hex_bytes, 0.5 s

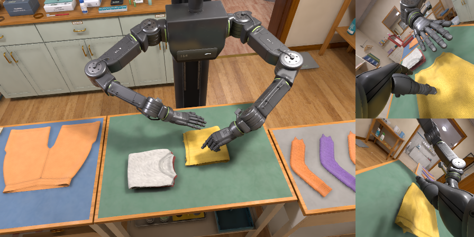R 4 824 642, 22 98 1, 98 -22 2, 25, tips 46 87 63, 22 120 82, 4 128 86, -15 122 82, -34 104 70. L 122 821 532, -19 98 -5, 95 19 23, 39, tips 42 -15 105, 14 -92 103, 5 -40 76, -9 -38 76, -23 -41 75. Base. Camera 1695, -3 77 64, 100 4 0

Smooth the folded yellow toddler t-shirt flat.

800800800800800800B128737B48267E67CD8327F37B484F7FF7F281C8008008008008008008008008003E27E68237F08008008008067F87CF8077FC7F38038087B1800800800
